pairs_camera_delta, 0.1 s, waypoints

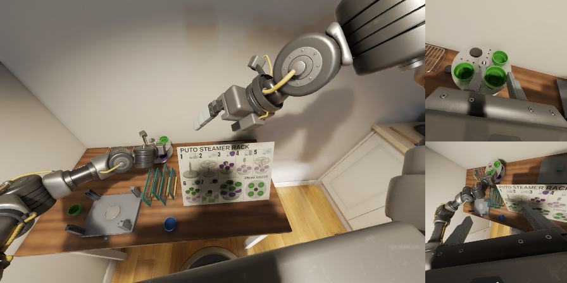R 16 -40 358, -56 31 77, 80 -2 60, 110. L -290 19 761, -10 -20 97, 99 -8 8, 46. Base. Camera 1536, 0 -68 -73

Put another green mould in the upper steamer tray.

R: position x=+0 y=+0 z=+0 | L: position x=+0 y=+4 z=+4 rotation rx=+0.0 ry=+0.7 rz=+0.7 grip=-1 | base forward=+0 left=+0 turn_left=+0.1
